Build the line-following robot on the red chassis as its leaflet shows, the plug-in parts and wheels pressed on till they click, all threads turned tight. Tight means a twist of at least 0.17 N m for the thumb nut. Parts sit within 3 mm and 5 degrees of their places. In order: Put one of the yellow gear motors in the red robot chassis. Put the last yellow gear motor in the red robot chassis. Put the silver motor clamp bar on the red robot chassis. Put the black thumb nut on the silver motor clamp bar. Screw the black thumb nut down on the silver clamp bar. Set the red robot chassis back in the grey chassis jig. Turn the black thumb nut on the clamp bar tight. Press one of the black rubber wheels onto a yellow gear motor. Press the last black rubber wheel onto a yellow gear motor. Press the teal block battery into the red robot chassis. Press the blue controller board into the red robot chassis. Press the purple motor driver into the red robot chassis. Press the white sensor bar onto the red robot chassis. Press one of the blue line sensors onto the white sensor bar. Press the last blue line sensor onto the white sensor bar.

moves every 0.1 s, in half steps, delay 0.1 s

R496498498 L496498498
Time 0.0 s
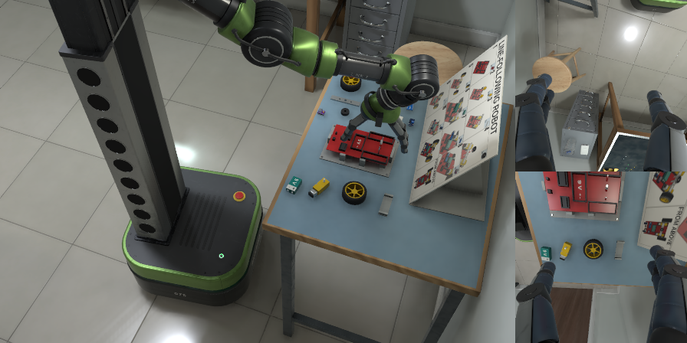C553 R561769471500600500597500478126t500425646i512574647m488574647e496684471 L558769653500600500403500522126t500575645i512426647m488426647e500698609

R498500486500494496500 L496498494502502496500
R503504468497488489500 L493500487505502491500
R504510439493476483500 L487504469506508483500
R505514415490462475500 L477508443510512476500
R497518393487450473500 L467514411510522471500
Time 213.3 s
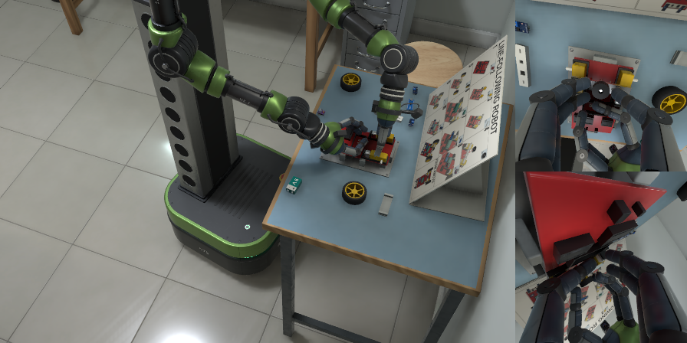C553 R559802503579544542478456587012t500484645i512514647m488514647e438730515 L572797496499600501479501402029t500523645i512478646m488478647e525724579

hold
L501500498
Rt500485504
hold
hold
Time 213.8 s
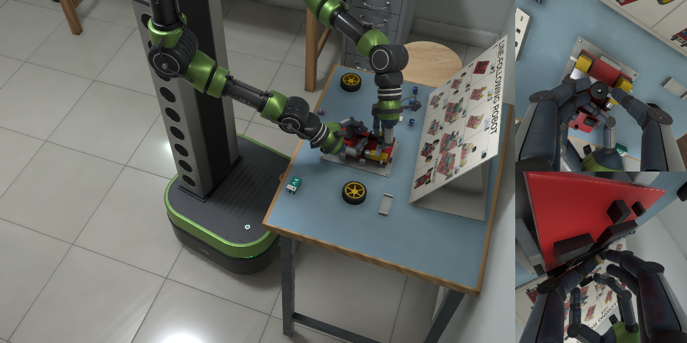C553 R559802503579544542478456587012t500485646i512514647m488514647e438730515 L572797495500600500506500400029t500523645i512478646m488478647e522726582

hold
Lt500497500i500504500m500504500
Lt500496500i500505500m500505500
Lm500505500
Lt500496500i500505500m500505500
Lt500496500i500505500m500505500
Li500505500m500500499
Lt500498499i500502499m500503499
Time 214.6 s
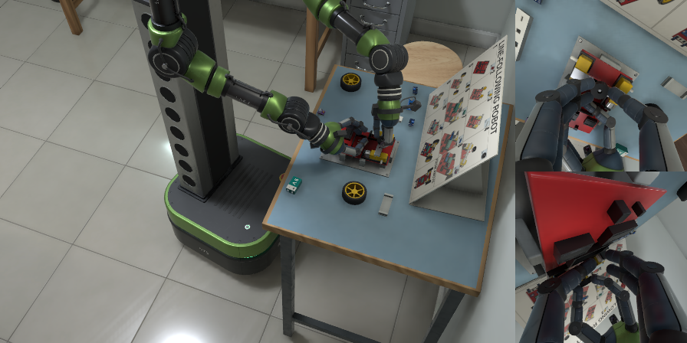C553 R559802503579544542478456587012t500485646i512514647m488514647e438730515 L572797495500600500506500400018t500518645i512484647m488482647e521726582

Lt500494497i500505497m500507497
Lt500490496i500508497m500510497
Rt500485504 Lt500493498i500506498m500508498
Lt500493498i500506498
Li500507498
hold
Lt500492497m500508497
hold
hold
Li500508497
hold
Rt500485503 Lt500491497m500509497
L501502498
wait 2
Lt500490496i500509496m500510496
hold
Rt500486503
L503500499500506500500
L500500500500520500500
L500500500500540500500
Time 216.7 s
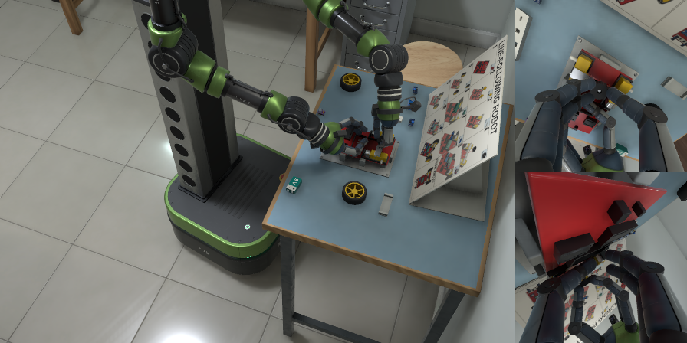C553 R559802503579544542478456587012t500485646i512514647m488514647e438730515 L572797495500600500505500400015t500516644i512484646m488484646e522726582

L500500500500564500500
L500500500500580500500
L500500500500590500500
L500500500500594500500
L500500500500594500500
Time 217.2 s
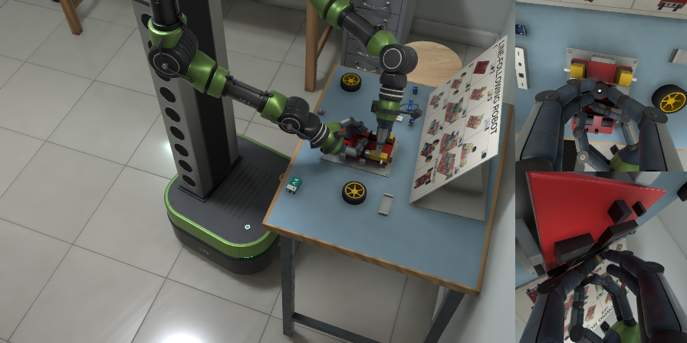C553 R559802503579544542478456587012t500485645i512514647m488514647e438730515 L572797495500600500463500407015t500516644i512484646m488484646e526724578

L500500500500594500500
L500500500501594503500
L500500500501596503500
L500500500502596501500
L499500502500596500500
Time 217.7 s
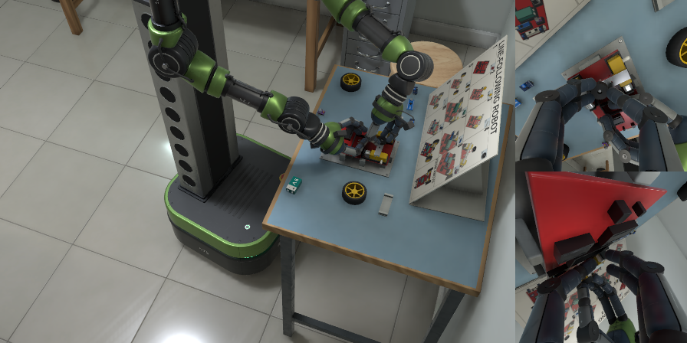C553 R559802503579544542478456587012t500485645i512514647m488514647e438730515 L572797496500600500413500451015t500516644i512484646m488484646e535717568

L499500502500594500500
L501500503502594501500
L502500501502594501500
L502500501502594501500
L502500501502596501500
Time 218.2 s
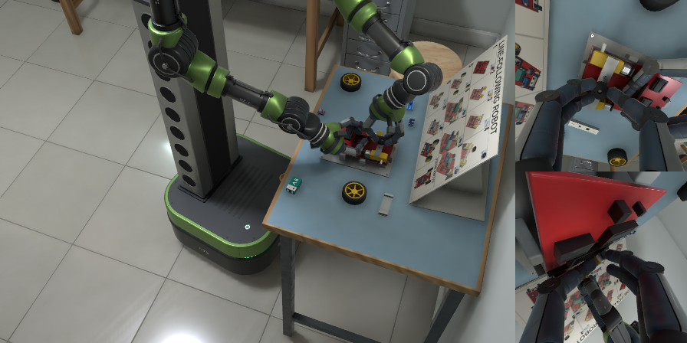C553 R559802503579544542478456587012t500485645i512514647m488514647e438730515 L572797496500600499401500517015t500517644i512485645m488485646e541707556

L501498503503588499500
L499498502501576498500
L499500502501554498500
Rt500485504
hold
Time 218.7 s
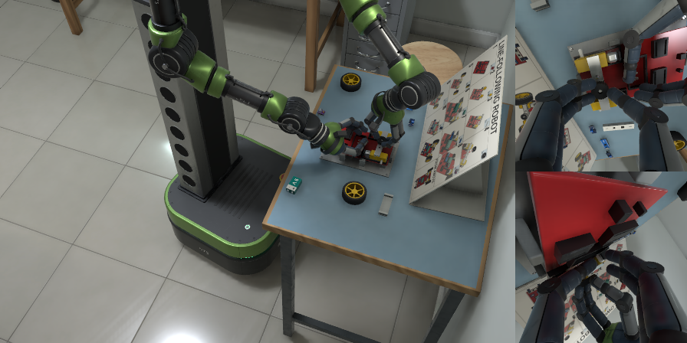C553 R560802503579544542478456587011t500485645i512514647m488514647e438731515 L572797496500600499427500568015t500517644i512485645m488485646e544698546

hold
L499500502500502500500
hold
hold
L500500500500514500500
L502500501500530500500
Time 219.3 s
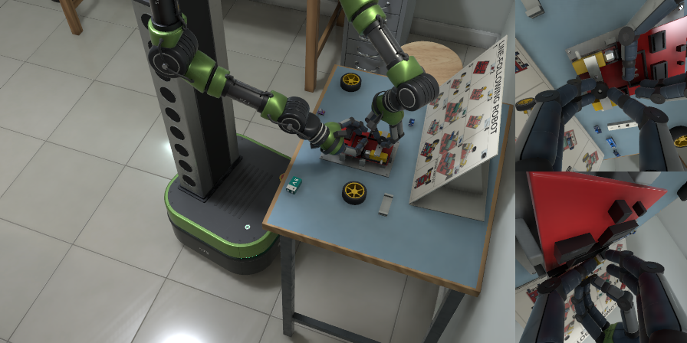C553 R559802503579544542478456587012t500485645i512514647m488514647e438730515 L572797496500600500431500572015t500517644i512485645m488485646e544697545

L502500501500552500500e491488482
Rt500485504 L502500501500572500500
L502500501501584498500
L502500501501590498500
L502500501501590498500
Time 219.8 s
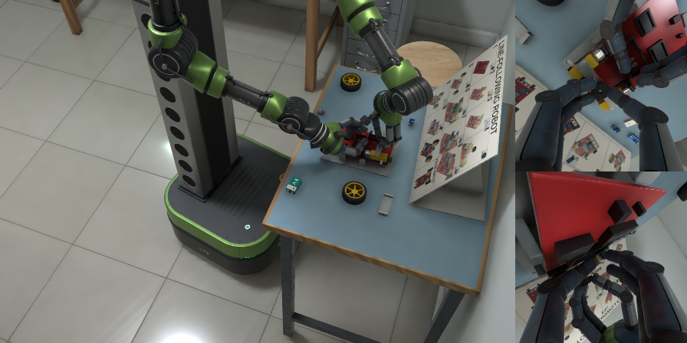C553 R559802503579544542478456587012t500485646i512514647m488514647e438731515 L572797496500600500463500593015t500517644i512485645m488485646e541696543

L502500501500592500500
L502500501500592500500
L502500501501592498500
L502500501499592497500
L502500501499592497500
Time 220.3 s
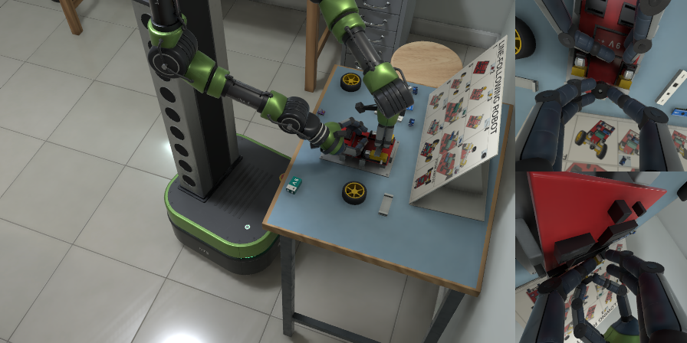C553 R559802503579544542478456587012t500485646i512514647m488514647e438731515 L572797496499600500527500596015t500517644i512485645m488485646e532707550

L502500501500592500500
L502500501500590500500
L502500501501590498500
Rt500485503 L502500501499592497500
L503500499498592499500
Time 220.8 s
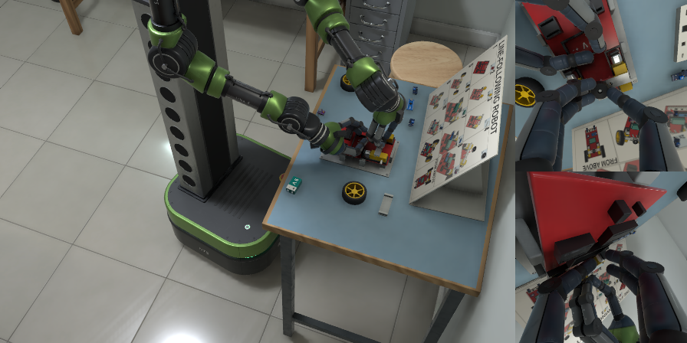C553 R559802503579544542478456587012t500485646i512514647m488514647e438731515 L573797496499600500581500559015t500517644i512484646m488485646e525717561

L503500499500592500500
L503500499500592500500
L502500501498592499500
L500500500498592499500
L500502500498588499500
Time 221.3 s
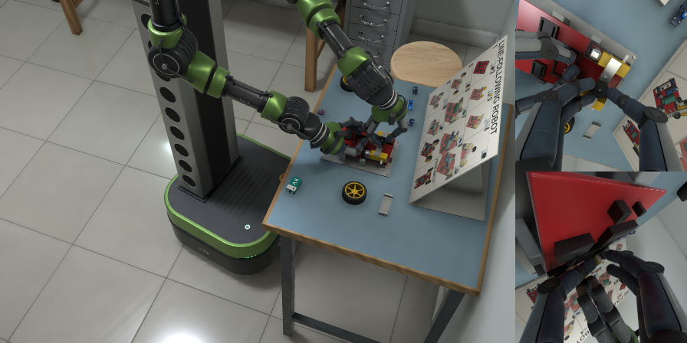C553 R559802503579544542478456587012t500485645i512514647m488514647e438731515 L573797496499600500600501497015t500516644i512483646m488485646e520723572

L502502501498578499500
L501504503500562500500t500493498m500505498
L503504504500540500500t500499500i500506498m500502499
hold
Lt500504502i500504500m500501500
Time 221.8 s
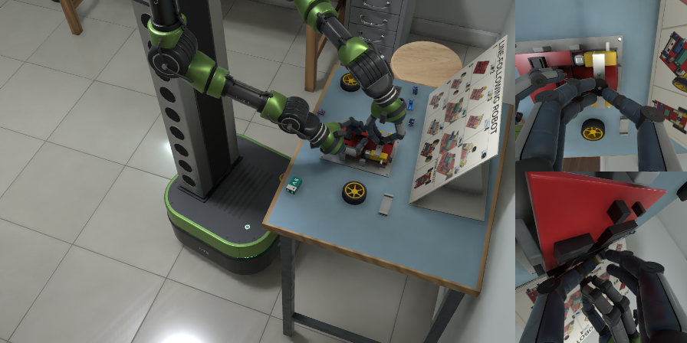C553 R559802503579544543478456587012t500484646i512514647m488514647e438731515 L572796495500600500585500448007t500510642i512484646m488488645e518726579

hold
R502500501500500500500 L502502501500498500500
Rt500486503 Lt500503502
Rt500487503 Li500506499
Rt500493502 L502502501
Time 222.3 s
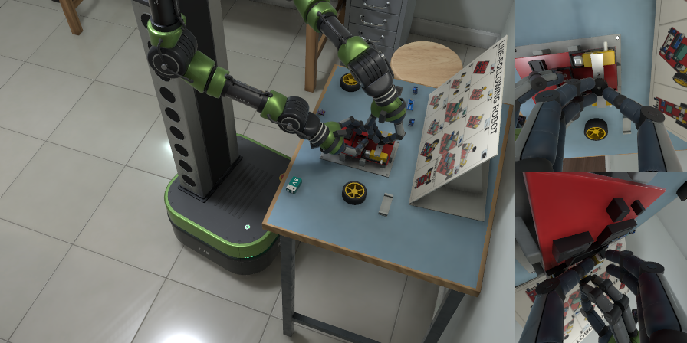C553 R559802503579544542478456587019t500478647i512514647m488514647e438731515 L572796495501600499584499445009t500511642i512483647m488488645e518726580

Rt500495501 Lt500502501
R502504501t500497501 Lt500502501i500505499m500501500
R502508501t500498500 L503504504t500506501i500500499m500496500
R500510500501500503500t500499500 L504504505501496503500t500511502i500495499m500491501
R499512502t500501500 L504504506501490503500t500511502i500494500m500490501
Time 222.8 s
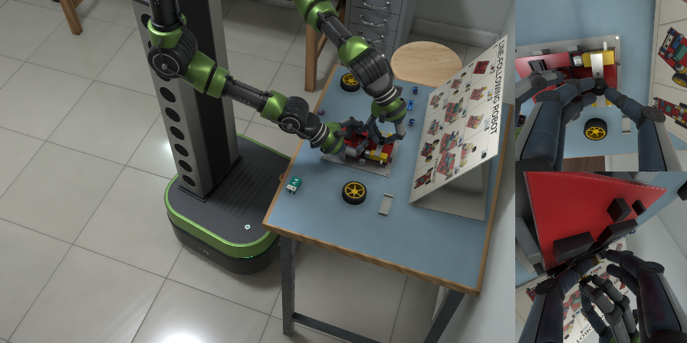C553 R560802503579544542478456587017t500479647i512514647m488514647e437731515 L573796495501600499584499445014t500515644i512482647m488487645e518726580

R498514504 L503504508503464504500i500495500m500489501
R497516505501498503500t500499500 L501502507502426501500
Rt500499500 L500500504502392501500m500498500
R496516507503498504500 L501500503501372498500t500501500
Rt500498501 L501498503501364498500
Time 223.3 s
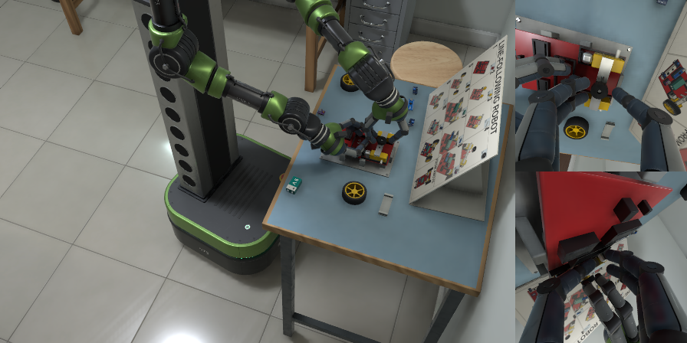C553 R560803502579545542478457587013t500484646i512514647m488514647e438731515 L573797496498600500599502486031t500524646i512476647m488475646e519725576

L501498503502362496500
L500498504503362499500
L498496504503362499500
L498496504503362499500
L498496504504362500500
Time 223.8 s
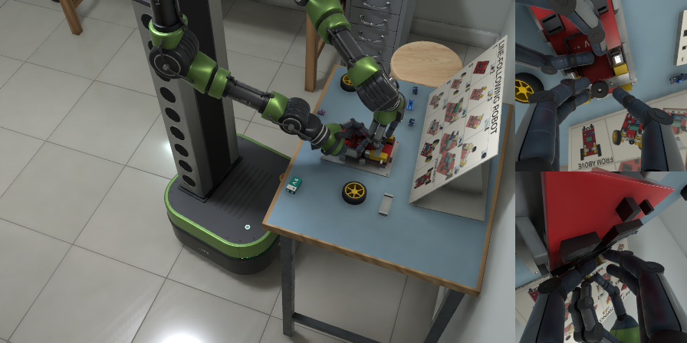C553 R560803502579545542479456587011t500486645i512514647m488514647e438731515 L573797496500600499566501575032t500525646i512476647m488476646e525716560

L499496506504362502500
L499496506502362501500
L497496505501362503500
L497496505501362503500
Rt500495502 L498498504501360503500
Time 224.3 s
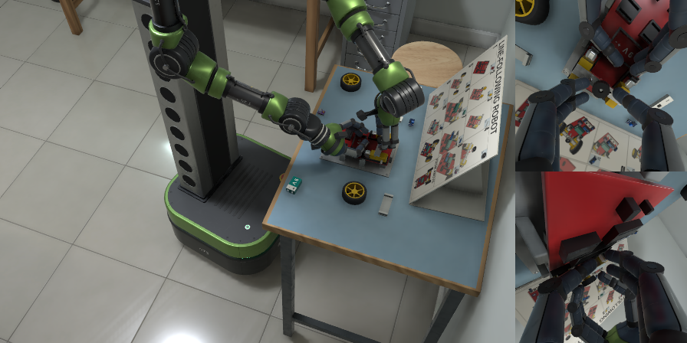C553 R560803502579545542478456587011t500486645i512514647m488514647e438731515 L572797496501600500473501596032t500525646i512476647m488476646e537702546

L496500503501360503500
L497502501501362503500
L499502502499362502500
L499502502499374502500
L496502503498394504500
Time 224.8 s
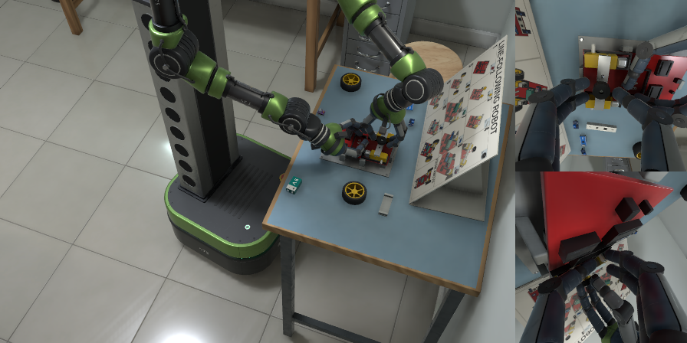C553 R560803502579545542478456587011t500485646i512514647m488514647e438731515 L572797496501600501405500530032t500525646i512476647m488476646e543703552

L497502501496426503500
L499504502497458501500
hold
Rt500495501
L500502500
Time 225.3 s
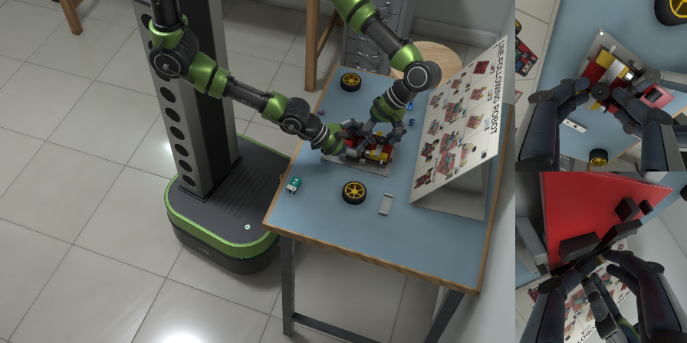C553 R560803502579545542478456587012t500485646i512514647m488514647e438731515 L572798496500600501401500488032t500525646i512476647m488476646e540712561

hold
L499500502
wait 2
Lt500496500i500504500m500504500
Rt500495502 Lt500495500i500505500m500505500
Lt500495500i500505500
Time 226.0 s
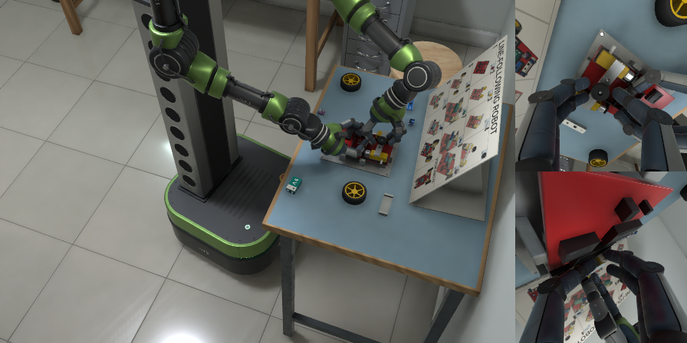C553 R560803502579545542478456587012t500485645i512514647m488514647e438731515 L572798496500600500401500488030t500524646i512477647m488477646e539712561

L499498502t500495500i500505500m500505500
Lt500495500i500505500m500499500
Rt500494502 Lt500499500i500505500m500499500
Li500505500
Lt500494498i500504499m500506499
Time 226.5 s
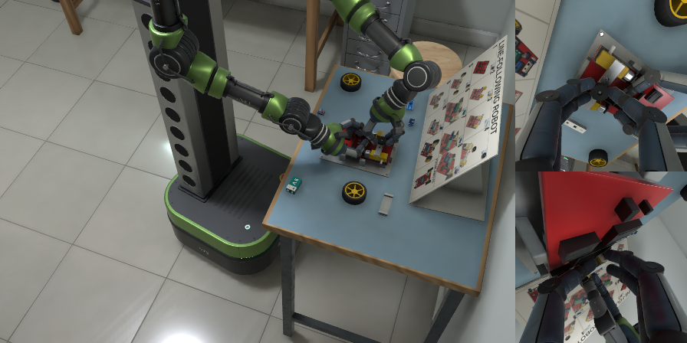C553 R560803502579545542478456587012t500485645i512514647m488514647e438731515 L572798496500600500401500488021t500519646i512484647m488479647e539712561

Lt500484493i500511495m500513496
Lt500480492i500514494m500516495
Lt500480491i500514494m500517494
Lt500479490i500515493m500519493
Lt500477489i500517492m500521492
Lt500476488i500518492m500522491
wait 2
L501500503499504502500
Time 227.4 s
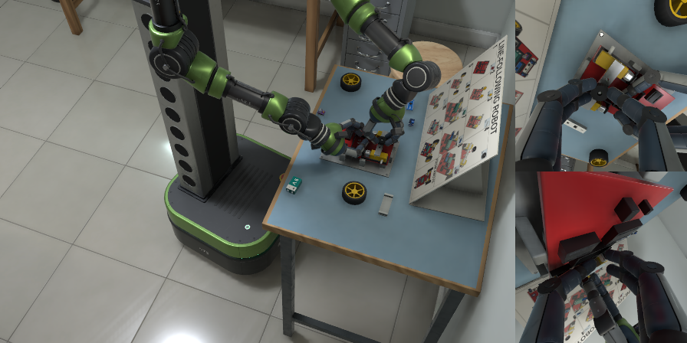C553 R560803502579545542478456587012t500485645i512514647m488514647e438731515 L572798496500600500401500489017t500516645i512486646m488480647e539712561

L501500503499510502500
L501498503499518502500
L501498503499524502500t500479490i500517492m500513495
L501498503500530500500t500478489i500518492
L501498503500532500500t500477489i500519492m500514495
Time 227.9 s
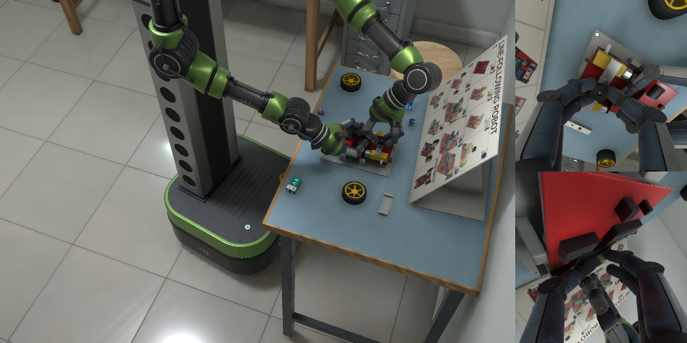C553 R560803502579545542478456587012t500485645i512514647m488514647e438731515 L572798496500600500400500499014t500516645i512485646m488484645e540711560

L501498503500534500500
L503498504500532500500
L503498504500528500500
L503498504500520500500
L503498504500516500500
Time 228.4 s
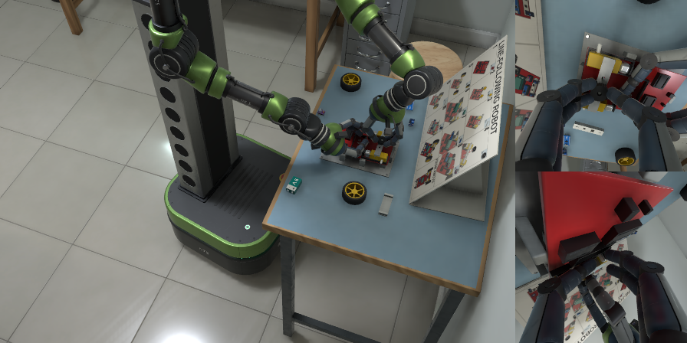C553 R560803502579545542478456587012t500485645i512514647m488514647e438731515 L572798496500600500402500521014t500516644i512485646m488484645e542707556

L503498504500512500500
L503498504500512500500
L503498504500512500500
Rt500493503 L503498504500512500500
L503498504500512500500
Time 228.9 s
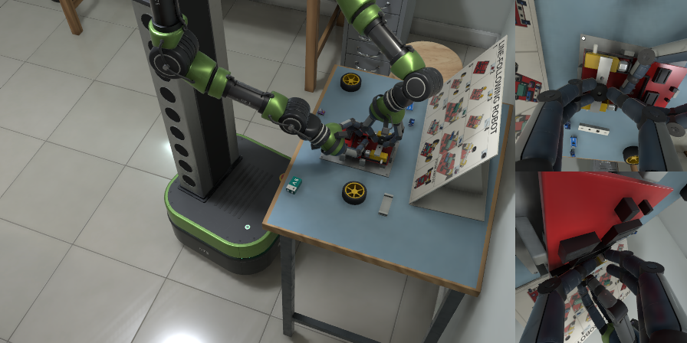C553 R560803502579545542478456587012t500485645i512514647m488514647e438731515 L572798496500600500404500529014t500516644i512486646m488484645e543705554

L503498504500512500500
L503498504500512500500
Rt500494502 L503498504500512500500
L503498504500512500500
Rt500494501 L503498504500512500500
